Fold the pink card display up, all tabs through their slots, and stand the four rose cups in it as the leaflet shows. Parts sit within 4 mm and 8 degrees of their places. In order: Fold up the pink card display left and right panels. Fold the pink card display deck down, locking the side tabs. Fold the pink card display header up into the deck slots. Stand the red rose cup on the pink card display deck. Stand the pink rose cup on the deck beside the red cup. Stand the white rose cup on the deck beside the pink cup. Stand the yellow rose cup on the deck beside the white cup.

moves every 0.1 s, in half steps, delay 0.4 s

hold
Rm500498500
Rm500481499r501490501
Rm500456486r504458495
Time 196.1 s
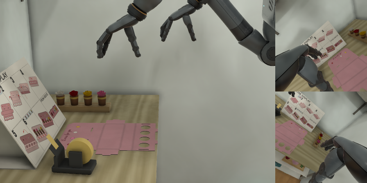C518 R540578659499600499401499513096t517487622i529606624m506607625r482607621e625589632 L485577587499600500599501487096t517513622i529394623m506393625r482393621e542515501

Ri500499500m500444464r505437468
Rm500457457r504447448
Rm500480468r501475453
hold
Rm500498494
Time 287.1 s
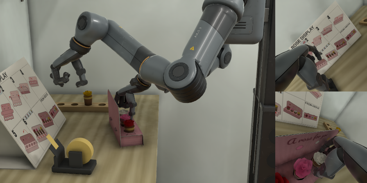C518 R487643618489599491429498570030t517514624i526578625m506544574r487541565e581597661 L445600566507600498597493476028t518484608i527423609m506456575r487460567e530578503

R498424561e500496530
R492430578e501494534
R481446589e498494535
R472458596e494492536
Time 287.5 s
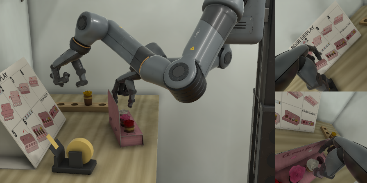C518 R487627622489599491429498570030t517514624i526578625m506544575r487540566e581597662 L445600566507600498597493476028t518484608i527423609m506456575r487460567e530578503

R466470596500502500500e490490535
R460476596502504501500e484490533
R456478599502504501500e478490532
R453480596e474490531
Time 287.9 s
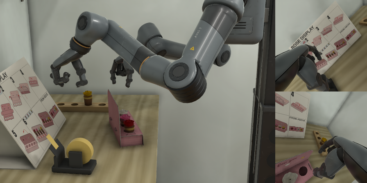C518 R483614641489599491429499570030t517514624i526578625m506544575r487540566e581596669 L445600567507600498597493476028t518484608i527423609m506456575r487460567e530578503

R442492586500504500500e462490525
R428506572500506500500e447488517
R414526546e437490505
R410546521501504503500e434492496
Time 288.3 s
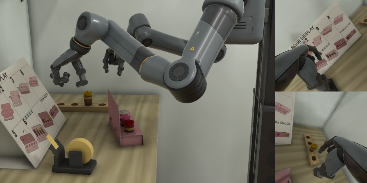C518 R473609662489599491430499572030t517514624i526578625m506544575r487540566e577594676 L445600567507600498597493476028t518484608i527423609m506456575r487460567e530578503

R428570506501504503500
R455582501
R481556500
R496518499
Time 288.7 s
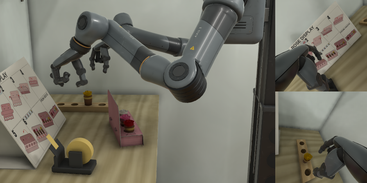C518 R455615673489599491433499574030t517514624i526578625m506544575r487540566e563591678 L445600567507600498597493476028t518484608i527423609m506456575r487460567e530578503

hold
hold
hold
hold
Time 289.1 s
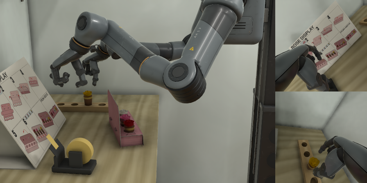C518 R449626674489599492433499575030t517514624i526579625m506544575r487540566e560591676 L445600567507600498597493476028t518484608i527423609m506456575r487460567e529578503

R501502498
R501502498
hold
hold
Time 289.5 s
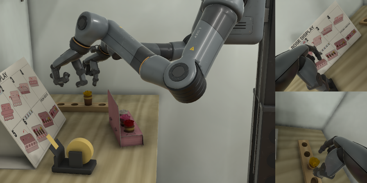C518 R449626673488599492433498575030t517514624i526579625m506544575r487540566e560591676 L445600566507600498597493476028t518484608i527423609m506456575r487460567e529578503

R490522511t500498500i500502500
R482544521t500497500i500503500
R488548517
R496544505
R500544500
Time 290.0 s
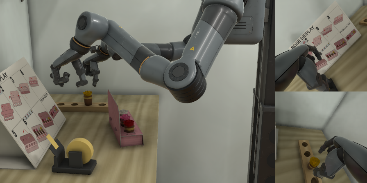C518 R449626673488599492433498575030t517514624i526579625m506544575r487540566e560591676 L445600566507600498597493476028t518484608i527423609m506456575r487460567e529578503

R502540501
R502524501
hold
hold
